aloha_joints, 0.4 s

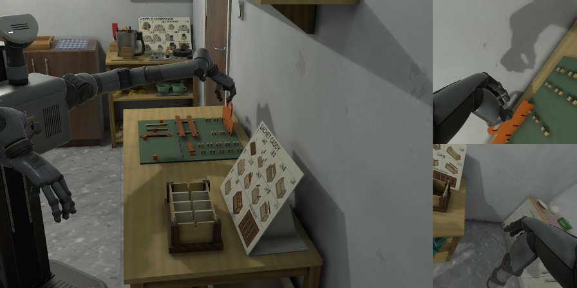R joints 25 65 5 124 62 -98 35, 535 -335 273, 0 0 -100, 100 0 0, 96, tips 17 -13 122, 29 106 123, 6 107 125, -18 107 121. L joints -20 81 33 81 58 -68 7, 394 794 201, -16 26 -95, -86 -52 1, 16, tips 17 -31 124, 25 -63 125, 6 -63 125, -13 -40 67. Torso joints 540. Base. Camera 1363 -1011 879, -45 80 -40, 87 49 2
[-0.353, 1.411, 0.575, 1.414, 1.009, -1.194, 0.126, 0.16, 0.017, -0.031, 0.124, 0.025, -0.063, 0.125, 0.006, -0.063, 0.125, -0.013, -0.040, 0.067, 0.437, 1.136, 0.083, 2.167, 1.084, -1.703, 0.615, 1.00, 0.017, -0.013, 0.122, 0.029, 0.106, 0.123, 0.006, 0.107, 0.125, -0.018, 0.107, 0.121, 0.540, 0.000, 0.000, 0.000]

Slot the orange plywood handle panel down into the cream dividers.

[0.045, 1.519, 0.143, 0.899, 1.094, -1.046, -0.043, 0.16, 0.017, -0.031, 0.124, 0.025, -0.064, 0.125, 0.006, -0.063, 0.125, -0.013, -0.040, 0.066, 0.439, 1.138, 0.083, 2.166, 1.086, -1.706, 0.615, 1.00, 0.017, -0.013, 0.122, 0.029, 0.106, 0.124, 0.006, 0.107, 0.125, -0.018, 0.107, 0.121, 0.539, 0.000, 0.000, 0.000]
